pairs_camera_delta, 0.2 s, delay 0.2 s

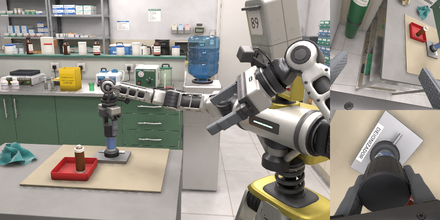R -244 97 1379, 0 96 27, 68 20 -71, 56. L 110 7 678, -73 49 46, 18 -52 84, 110. Base. Camera 603, 0 -96 -27

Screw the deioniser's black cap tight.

R: position x=+0 y=+0 z=+1 rotation rx=+0.0 ry=+1.9 rz=+0.5 grip=+35 | L: position x=+0 y=+0 z=+0 | base forward=+0 left=+0 turn_left=+0.0
